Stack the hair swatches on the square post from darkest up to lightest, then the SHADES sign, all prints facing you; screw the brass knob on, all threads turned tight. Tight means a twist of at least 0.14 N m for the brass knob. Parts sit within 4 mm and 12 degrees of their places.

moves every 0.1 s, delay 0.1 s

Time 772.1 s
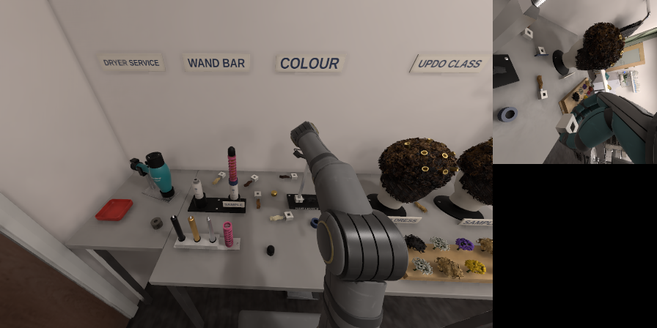C535 R568598348504590457599502514025t513520604i518558605m504558605e538560284

R482438557500432500500
R482444554502432500500
R482452552503432501500
R483467547503434501500
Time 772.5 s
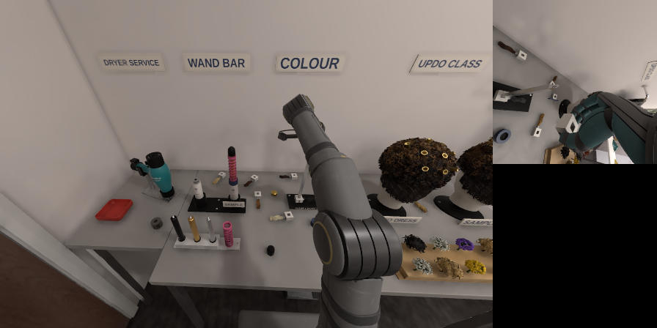C535 R563580365530590469567503574025t513520604i518558605m504558605e537561285

R484483542504439501500
R489502530504454501500
R493516519503470501500
R497518510
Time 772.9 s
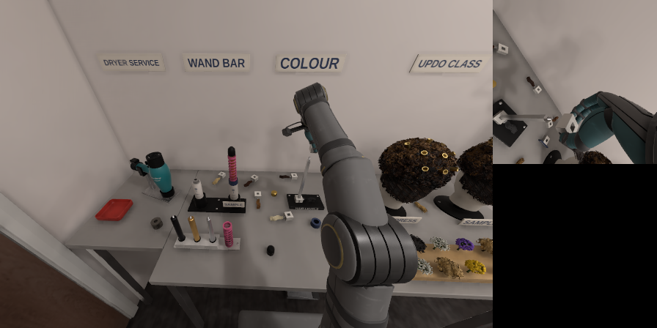C535 R558575378541591493514501599025t513520604i518558605m504558605e539560283

R499515505501493501500
hold
hold
hold
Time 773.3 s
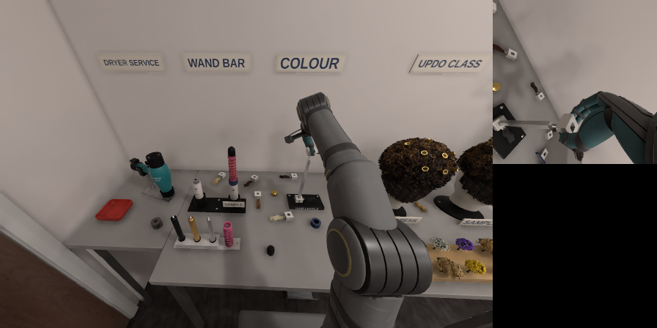C535 R558579380541591498504500600025t513520604i518558605m504558605e540559280

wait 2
R501502500
R500505500
R500508500
R500511500
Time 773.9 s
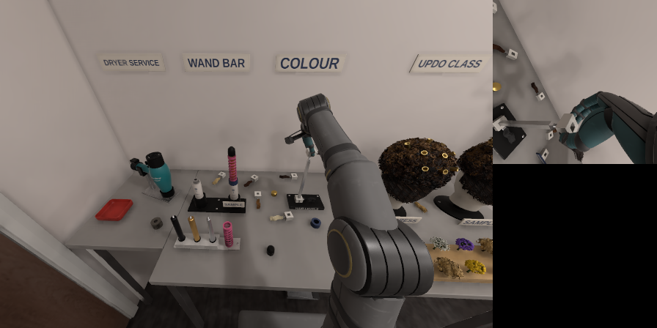C535 R558580380541591498504500600025t513520604i518558605m504558605e540559279

R501512500
R501513500
R501514501
R500518501
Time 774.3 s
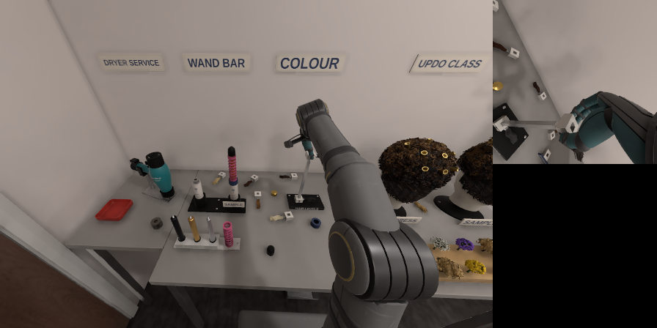C535 R558583380541591498504500600025t513520604i518558605m504558605e540558278

R500526501
R500537500
R501547500
R500556500
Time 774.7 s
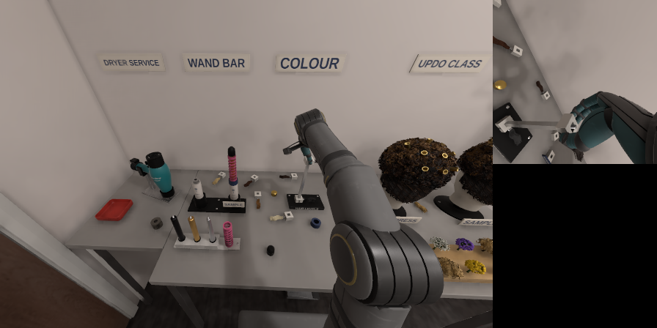C535 R558590380541591498505500600025t513520604i518558605m504558605e540558277

R500561500
R500563500
R500564500
R500564500
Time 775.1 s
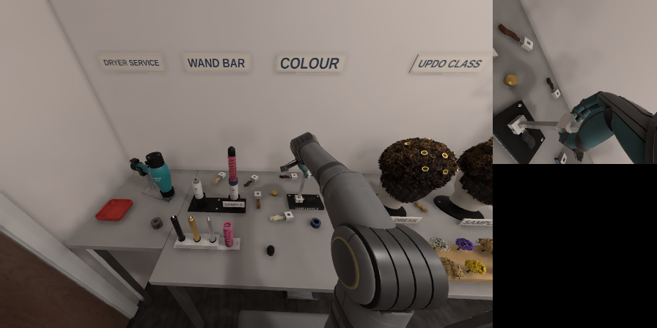C535 R558607380541591498505500600025t513520604i518558605m504558605e540558276

R500562500
R500557500
R500547500
R500536500t500510498i499494499m500497499
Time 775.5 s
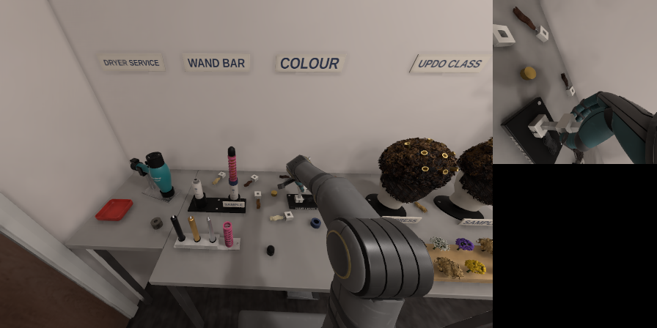C535 R558626380541591498505500600025t513520604i518558605m504558605e540559280

R501523500t500503500i500498500m500499500
Rt500499500i500501500m500501500
Rt500499500i500501500m500501500
R500502500t500498500i500502500m500502500
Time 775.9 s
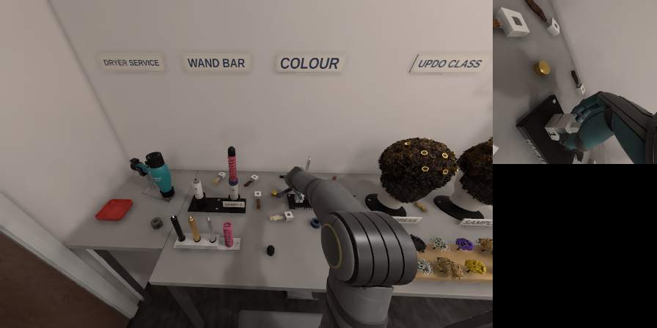C535 R558635380541591498505500600027t513519605i518559605m504559606e539560282

Rt500498500i500503500m500503500
Rt500494500i500506500m500506500
R501500500
Rt500496500i500504500
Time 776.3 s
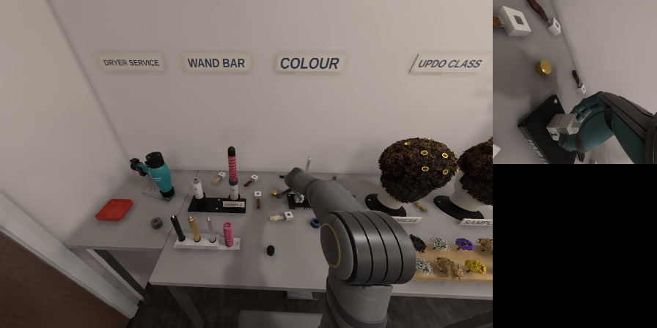C535 R558636380541591498505500600033t513516605i518562605m504562606e539560283

Rt500501500i500499500m500499500
R496496500t500499500i500502500m500502500
R488489501
R479481502
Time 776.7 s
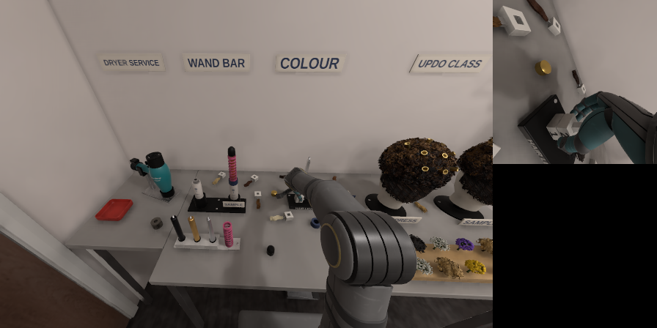C535 R557635380541591498505500600040t513513605i518565605m504565606e539560283

R472474504500500501500
R473467517500501504500
R478461535500501509500
R490460552501502514500
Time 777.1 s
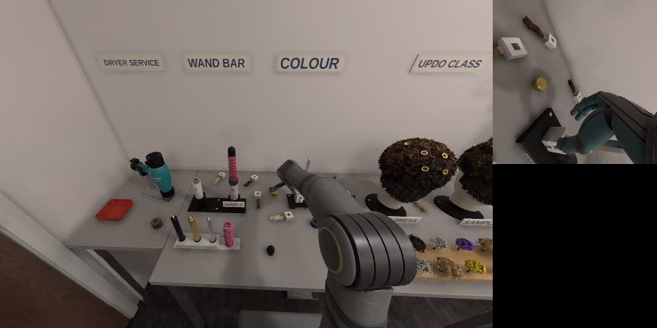C535 R550628382539592498505500600042t513512605i518567605m504567606e538559282

R502462564501501518500
R515470565502500521500
R524479560503499522500
R532490552505498522500
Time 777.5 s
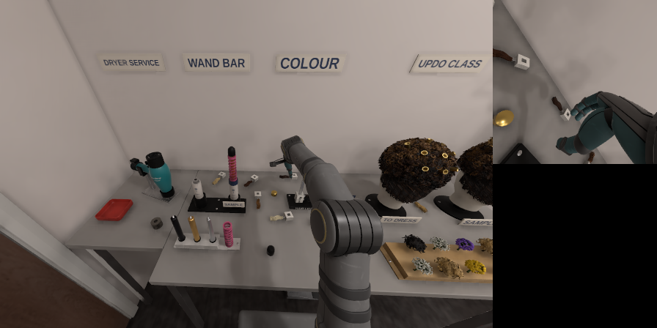C535 R549617400522597498507501600042t513512605i518567605m504567606e540566294

R537499543506497522500
R540511536507496522500
R541523529508496522500
R537536525508497521500
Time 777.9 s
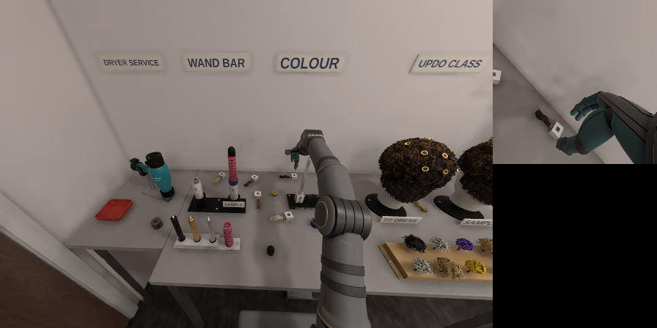C535 R558617413500600503504497600042t513512605i518567605m504567606e550578307

R531546522507498518500
R520548517505498514500
R510543512
R502532507
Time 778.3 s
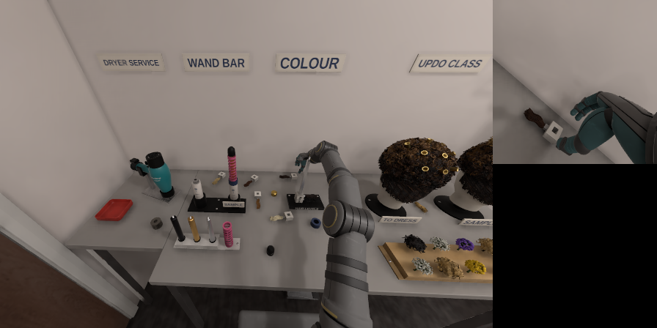C535 R563629420481598509502491600042t513512605i518567605m504567606e557588313

R499520503
hold
hold
R500501500
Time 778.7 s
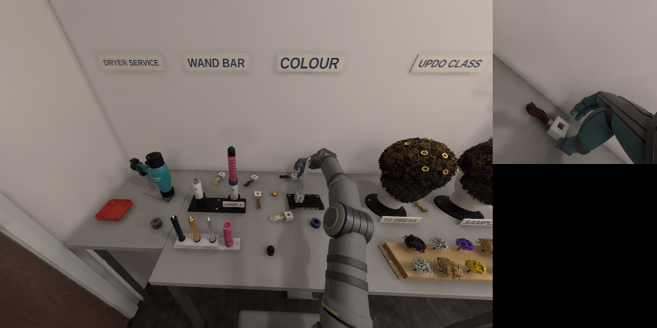C535 R563635422479597510501490600042t513512605i518567605m504567606e559592314

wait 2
R498507501
R495513502
R494520503
R494521502500499500500
